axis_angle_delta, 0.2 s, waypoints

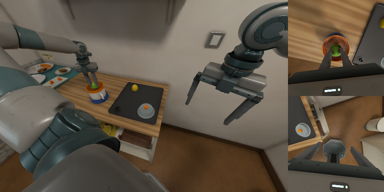R 440 30 291, 0 0 -100, 0 -100 0, 128. L 306 730 140, -1 0 -100, 73 -69 0, 34. Base. Camera 116 58 582, 54 48 -69, 66 -75 0

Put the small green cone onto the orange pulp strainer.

right position: 0.0 -0.1 0.0
left position: 0.0 0.1 -0.2; rotation: 1.00 0.05 0.02 0.3; gripper: 0.0
base: 0.0 0.0 0.0
